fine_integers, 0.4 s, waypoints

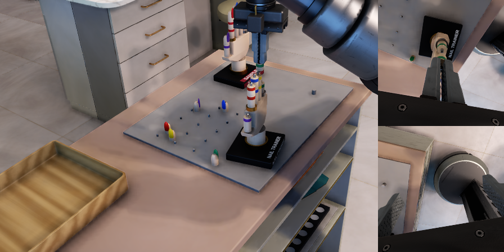R 400 -221 260, 0 0 -100, -68 -73 0, 110. L 416 263 253, 0 1 -100, -83 -56 0, 4. Camera -331 851 708, 74 -38 -56, -51 -86 -8
39959,-22062,26035,-29243,11464,-2,11000,41572,26272,25267,-27699,14712,60,424

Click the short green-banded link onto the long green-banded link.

39968,-22058,26038,-29243,11464,-1,11000,41412,26168,24932,-27723,14736,69,0
